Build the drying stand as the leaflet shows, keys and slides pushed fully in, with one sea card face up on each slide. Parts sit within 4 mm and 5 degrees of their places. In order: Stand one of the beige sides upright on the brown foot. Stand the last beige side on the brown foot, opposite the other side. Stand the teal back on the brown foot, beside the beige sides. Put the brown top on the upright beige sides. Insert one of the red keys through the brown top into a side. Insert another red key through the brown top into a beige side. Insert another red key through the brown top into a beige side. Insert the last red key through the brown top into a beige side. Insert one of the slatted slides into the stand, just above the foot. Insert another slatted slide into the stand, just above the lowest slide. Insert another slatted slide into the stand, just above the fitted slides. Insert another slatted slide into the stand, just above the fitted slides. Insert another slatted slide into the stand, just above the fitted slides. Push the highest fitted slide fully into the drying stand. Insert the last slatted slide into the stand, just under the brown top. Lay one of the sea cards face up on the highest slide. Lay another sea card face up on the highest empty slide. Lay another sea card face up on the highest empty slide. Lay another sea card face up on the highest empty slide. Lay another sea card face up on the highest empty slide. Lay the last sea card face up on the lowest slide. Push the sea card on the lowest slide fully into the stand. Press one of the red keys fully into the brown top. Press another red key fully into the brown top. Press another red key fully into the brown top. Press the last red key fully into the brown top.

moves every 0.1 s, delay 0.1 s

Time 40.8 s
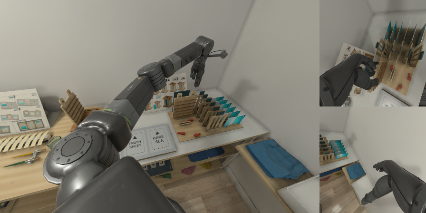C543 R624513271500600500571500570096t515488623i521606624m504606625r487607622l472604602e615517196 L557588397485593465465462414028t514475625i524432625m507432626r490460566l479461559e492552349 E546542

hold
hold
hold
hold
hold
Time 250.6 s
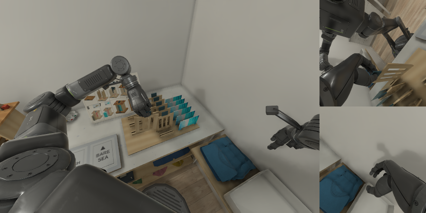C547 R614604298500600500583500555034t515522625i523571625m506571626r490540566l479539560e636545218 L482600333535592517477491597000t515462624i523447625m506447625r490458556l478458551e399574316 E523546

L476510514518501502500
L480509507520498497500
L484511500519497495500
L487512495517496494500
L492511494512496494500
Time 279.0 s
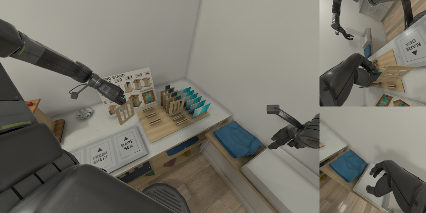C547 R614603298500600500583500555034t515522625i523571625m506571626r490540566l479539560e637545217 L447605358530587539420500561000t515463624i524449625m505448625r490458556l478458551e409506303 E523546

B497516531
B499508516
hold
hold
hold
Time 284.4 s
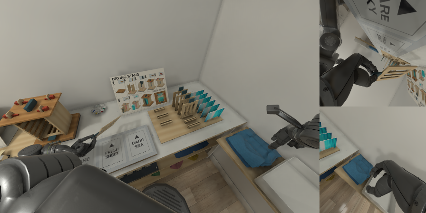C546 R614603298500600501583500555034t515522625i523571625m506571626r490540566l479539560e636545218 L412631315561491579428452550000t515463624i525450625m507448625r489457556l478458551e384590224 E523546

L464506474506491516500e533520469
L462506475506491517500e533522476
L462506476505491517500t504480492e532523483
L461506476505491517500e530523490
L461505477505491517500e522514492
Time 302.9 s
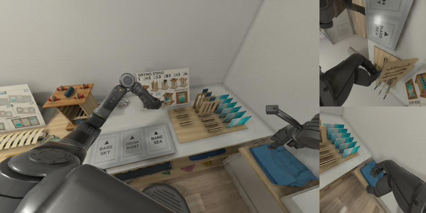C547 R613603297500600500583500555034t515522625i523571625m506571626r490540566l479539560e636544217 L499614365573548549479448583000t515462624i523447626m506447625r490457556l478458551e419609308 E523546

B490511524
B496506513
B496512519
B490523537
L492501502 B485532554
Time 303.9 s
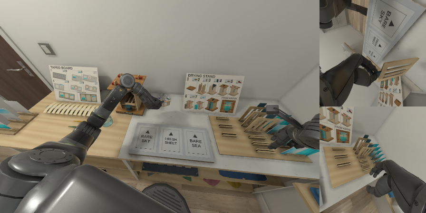C547 R615602297501600500583499555034t515522625i523571625m506571626r490540566l479539560e638545218 L500614365573547549478447582000t515462624i523447626m506447625r490457556l478458551e420609308 E523546

hold
hold
hold
hold
hold
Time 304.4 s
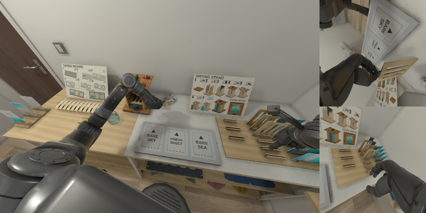C547 R614604298499600500583500555034t515522625i523571625m506571626r490540566l479539560e634545217 L500614366573547549479447582000t515462624i523447626m506447625r490457556l478458551e418609309 E523546

hold
Lt501481493i498511495
hold
hold
hold
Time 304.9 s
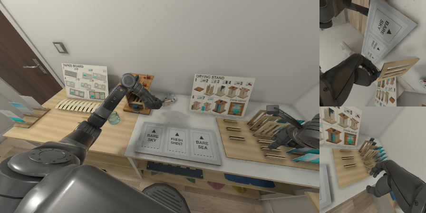C547 R614603298500600500583500555034t515522625i523571625m506571626r490540566l479539560e636545217 L500614366573547549479447582000t515462624i524448625m506447625r490457556l478458551e419609309 E523546

hold
hold
hold
hold
L493500493503501499500
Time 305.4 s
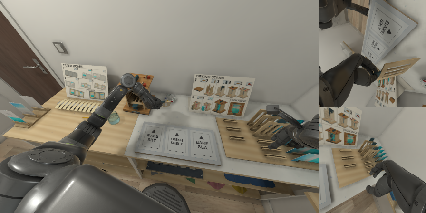C547 R614603298500600500583500555034t515522625i523571625m506571626r490540566l479539560e636545217 L500614366573547549479447582000t515462624i524448625m506447625r490457556l478458551e419609309 E523546

L484502487507502499500
L471505480512504499500
L461507475515506499500
L453509472517507500500t502480492e454499451
L449509474519507501500e458497446
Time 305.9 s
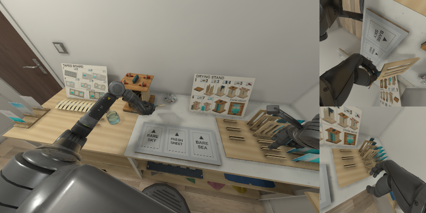C547 R614603298500600500583500555034t515522625i523571625m506571626r490540566l479539560e635545217 L487616357577537552483434573000t515462624i524448625m506447625r490457556l478458551e406610298 E523546

L448509477520507502500e464496443
L449510480520506503500e473498442
L451512483520505504500e484503441
L454514486520503503500
L457516490520502502500
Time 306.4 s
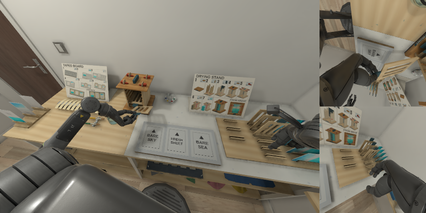C547 R614603298500600500583500555034t515522625i523571625m506571626r490540566l479539560e636545217 L461621347581522554493412546000t515462624i524448625m506447625r490457556l478458551e391609269 E523546

L460518494520501502500
L464520497518501503500
L468520499516500504500
L477516502512499504500
L485511505508499503500
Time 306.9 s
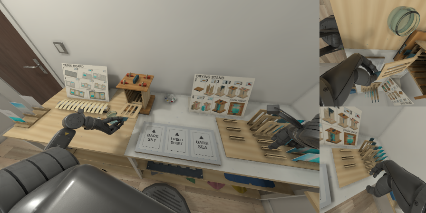C546 R614603298500600500583500555034t515522625i523571625m506571626r490540566l479539560e636545218 L442630344582509557499401516000t515462624i524448625m506447625r490457556l478458551e394613245 E523546

L494505511504500502500
L500502515502500501500
L502500512
hold
hold
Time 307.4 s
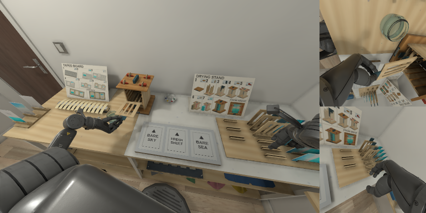C547 R614603298500600500583500555034t515522625i523571625m506571626r490540566l479539560e636545217 L440632349581507558501401511000t515462624i524448625m506447625r490457556l478458551e395614246 E523546

hold
hold
hold
L501500502
L502500502
hold
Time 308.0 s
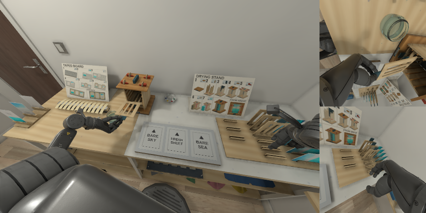C546 R614603298500600500583500555034t515522625i523571625m506571626r490540566l479539560e636545218 L440632349581507558501401511000t515462624i524448625m506447625r490457556l478458551e395614247 E523546

hold
hold
Lt503479492l501501502
hold
hold
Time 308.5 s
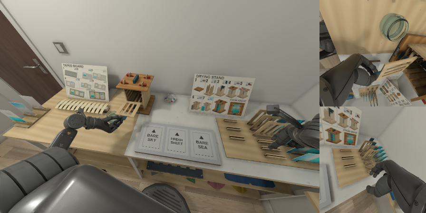C546 R614603298500600500583500555034t515522625i523571625m506571626r490540566l479539560e636545218 L440632349581507558501401511000t515462624i524447625m506447625r490457556l478459552e395614247 E523546

Lt502479492l501502501
hold
Ll501502501
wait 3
L500499504500501498500
L500499508500503496500
L501500513
L503502519501501498500
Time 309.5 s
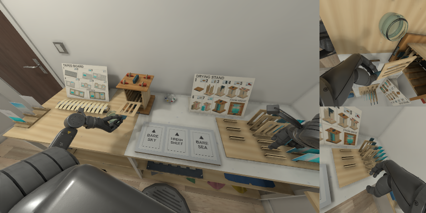C546 R614603298500600500583500555034t515522625i523571625m506571626r490540566l479539560e636545218 L440632351582505556499401511000t515462624i524447625m506447625r490457556l479461553e395615249 E523546

L506504527502500500500
L508506535
L508508540501500503500
L509510543500500505500e507499543
L509510543499500508500e508497545
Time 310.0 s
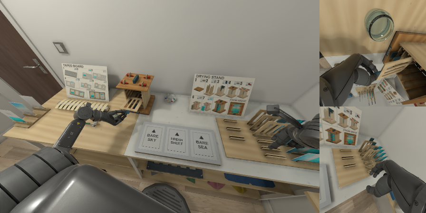C547 R614603298500600500583500555034t515522625i523571625m506571626r490540566l479539560e636545218 L444635367583505555500400509000t515462624i524447625m506447625r490457556l479461553e397616267 E523546

L510509544499500510500e509494547
L509508543498500510500e511492546
L508507541499500510500e514492544
L507507533499500509500
L505506524500500506500
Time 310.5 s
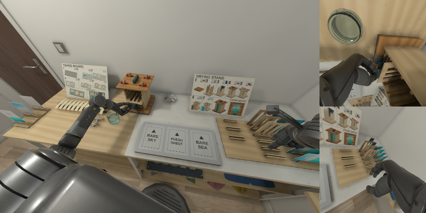C547 R614603298500600500583500555034t515522625i523571625m506571626r490540566l479539560e636545217 L448641389582519554516402511000t515462624i524447625m506447625r490457556l479461553e403612289 E523546

L503502512
hold
L500500499500499501500
hold
hold
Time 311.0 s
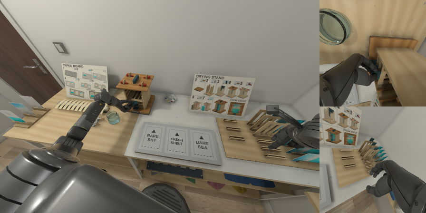C547 R614603298500600500583500555034t515522625i523571625m506571626r490540566l479539560e636545217 L449642394581522554519402511000t515461624i524447625m506447625r490457556l479461553e404612292 E523546

hold
hold
L500498499t501490497i499506498m500505498
L500497499t500499500i500500501m500501500
L500497500t500501500i500499500m500499500
Lt500502499i499499499m500499499
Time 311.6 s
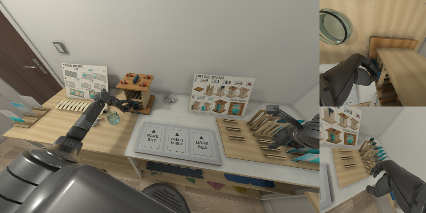C547 R614603298500600500583500555034t515522625i523571625m506571626r490540566l479539560e636545217 L449642394581522555519403511002t515462625i525445626m506446626r490457556l479461553e404612292 E523546

Lt500502500i500498499m500498499
Lt500503500i500497500m500497500
Lt500504500i500494500m500494500r500502503l500500502
Lt500502500i499496500m500496500r500501503
Lt500501500r500502506l500500504
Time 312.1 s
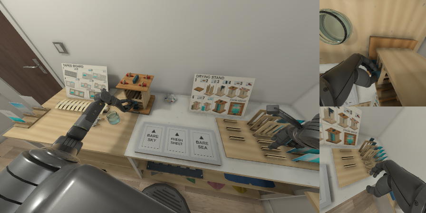C547 R614603298500600500583500555034t515522625i523571625m506571626r490540566l479539560e636545217 L449642394581522555519403511010t515466624i524441626m506441626r490458557l479461554e404612292 E523546

Lr500501503
L500499498m500499500l501501503
L495499492m500498500r500500502l500500502
L490499485m500499500
L487498479r500500502
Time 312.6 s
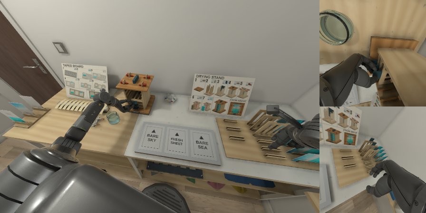C547 R614603298500600500583500555034t515522625i523571625m506571626r490540566l479539560e636545217 L447642392581522555520403511013t515467624i524439625m506439625r490459562l479462558e403612291 E523546

L488497477499500500500r500500502l501499501
L494494481497499499500r500500502
L503491487495499498500r500500502
L514486490492497497500e501500502
L522481490488495496500r500501501
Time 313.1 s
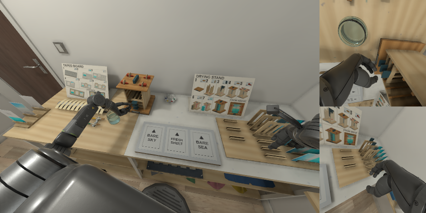C547 R614603298500600500583500555034t515522625i523571625m506571626r490540566l479539560e636545218 L445639383580524555518403516013t515467624i524439625m506439625r490459565l479461559e397610284 E523546

L531479488485494495500
L537478488483493495500
L542480489483493496500
L546481493483493496500e521502526
L549482497483492495500e529504530
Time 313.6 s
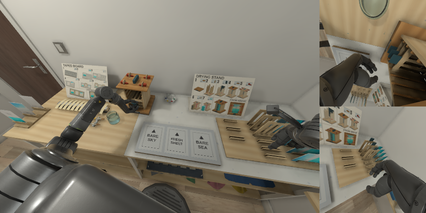C547 R614603298500600500583500555034t515522625i523571625m506571626r490540566l479539560e636545217 L465629377575534557505412547013t515467624i524439625m506439625r490460566l479461559e403610293 E523546

L551482501482492495500e536503533
L551482506482492496500e541499536
L551481510482492497500e545495538
L548480513482492497500
L544480516482493496500
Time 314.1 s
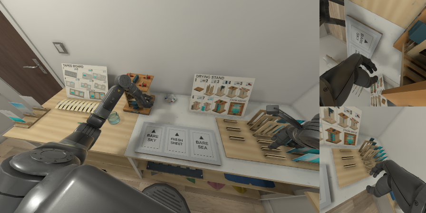C547 R614603298500600500583500555034t515522625i523571625m506571626r490540566l479539560e636545217 L488621380570546555492429570013t515467624i524439625m506439625r490460566l479461559e419610308 E523546

L537481517482493496500
L532481518482493497500
L525482517482493497500
L521483516482493497500
L518485514483493497500
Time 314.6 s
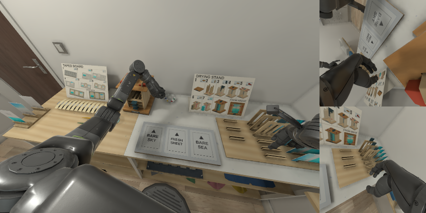C547 R614603298500600500583500555034t515522625i523571625m506571626r490540566l479539560e635545217 L505612389567559546479456587013t515467624i524439625m506439625r490460566l479461559e440600323 E523546

L515485514483493497500
L511487513483493497500
L508489511484494497500
L505492507488495498500
L503494504492496498500
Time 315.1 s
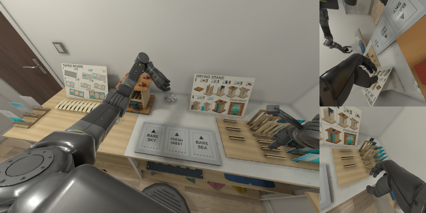C547 R614603298500600500583500555034t515522625i523571625m506571626r490540566l479539560e635545217 L512606396565568533467487593013t515467624i524439625m506439625r490460566l479461559e454582332 E523546

hold
L499498500
hold
L499499500500500500500
hold
L499499499
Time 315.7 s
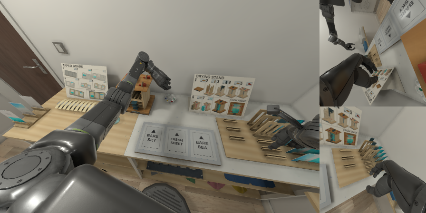C547 R614603298500600500583500555034t515522625i523571625m506571626r490540566l479539560e635545217 L513606397565568532465490593013t515467624i524439625m506439625r490460566l479461559e455580333 E523546

hold
B502495495
B505486485
B508474473
B510464463
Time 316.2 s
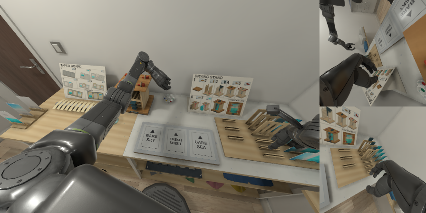C547 R614603298500600500583500555034t515522625i523571625m506571626r490540566l479539560e637545217 L513606396566568532465491593013t515467624i524439625m506439625r490460566l479461559e457580333 E523546

B513455454
B515448447
B516442441
B517438437
B517437436
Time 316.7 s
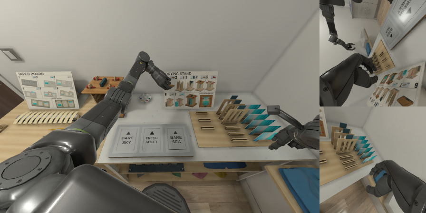C547 R614603297500600500583500555034t515522625i523571625m506571626r490540566l479539560e638545213 L513606396566568532465490593013t515467624i524439625m506439625r490460566l479461559e461580333 E523546

B517437435
B516440438
B516443442
B514449448
B512457456
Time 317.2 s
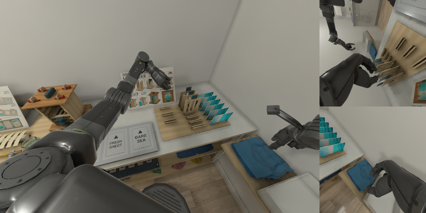C547 R613603297499600500583500555034t515522625i523571625m506571626r490540566l479539560e634545216 L512606396565569532465490593013t515467624i524439625m506439625r490460566l479461559e454581333 E523546

B510467466
B508476476
B504487486
hold
hold
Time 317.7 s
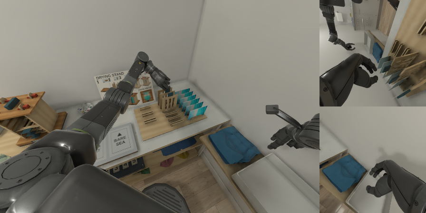C547 R612603298499600500583500555034t515522625i523571625m506571626r490540566l479539560e633544217 L511606397565569532465490593013t515467624i524439625m506439625r490460566l479461559e453581333 E523546

hold
hold
hold
hold
hold
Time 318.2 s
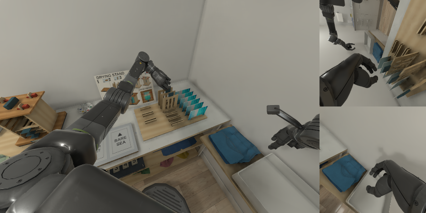C547 R614603298500600500583500555034t515522625i523571625m506571626r490540566l479539560e636545217 L513606396566568532465490593013t515467624i524439625m506439625r490460566l479461559e456580333 E523546

hold
hold
hold
hold
hold
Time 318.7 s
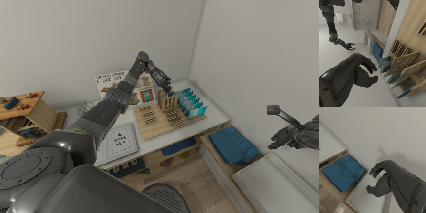C547 R614603298500600500583500555034t515522625i523571625m506571626r490540566l479539560e635545217 L513606396565568532465490593013t515467624i524439625m506439625r490460566l479461559e455580333 E523546

hold
hold
hold
L498498498
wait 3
L495493493498501500500t500503500i500497500m500498500
L489485487495502500500t500508500i500492500m500492500
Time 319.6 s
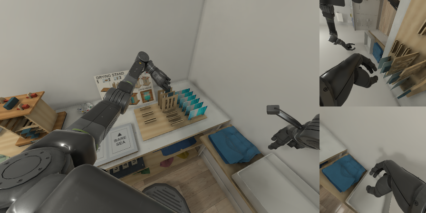C547 R614603298500600500583500555034t515522625i523571625m506571626r490540566l479539560e635545217 L512606396565568532465490593013t515467624i524439625m506439625r490460566l479461559e455581333 E523546

L482476480492503501500t500508500i500492500e484499501
L477470475489504501500t500506500e477494502
L472465471487504501500e470491502
L469461470485504500500e468487501
L468461471483504500500e468483501
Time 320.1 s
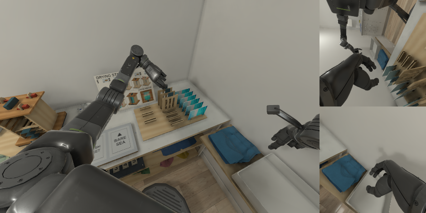C547 R614603298500600500583500555034t515522625i523571625m506571626r490540566l479539560e635545217 L504594386566573518469504595029t515475624i524431625m506431625r490460566l479461559e445580333 E523546

L467460474482503499500e467478500
L465461478481501498500e464475498
L463462483481500496500e465472496
L463470493481496495500e470475495
L465477502482493494500e478481495
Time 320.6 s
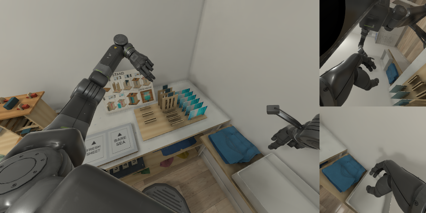C547 R614603298500600500583500555034t515522625i523571625m506571626r490540566l479539560e635545217 L485573372568572491473536589029t515475624i524431626m506431625r490460566l479461559e424567332 E523546

L470488510484490494500e485489495
L476496516486487493500
L482504519489485494500
L486510520490484495500
L490513520491483496500
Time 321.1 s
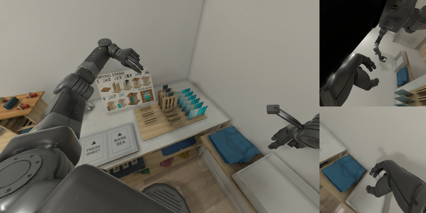C547 R614603298500600500583500555034t515522625i523571625m506571626r490540566l479539560e636545217 L473569378577562489463559571029t515475624i524431625m506431625r490460566l479461559e420565330 E523546

L493515519492482496500
L495516517493481497500
L497516515493481498500
L500517514492481498500
L502516512493482498500
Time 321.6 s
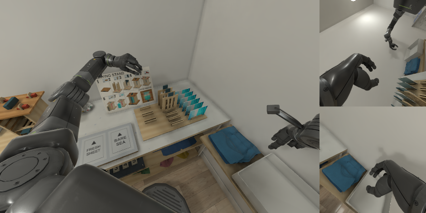C547 R614603298500600500583500555034t515522625i523571625m506571626r490540566l479539560e636545217 L470578390582557508446572544029t515475624i524431625m506431625r490460566l479461559e411573324 E523546

L503517510493481500500
L504516508493481500500
L505515506492481500500
L507514505492482500500
L508513504492482501500
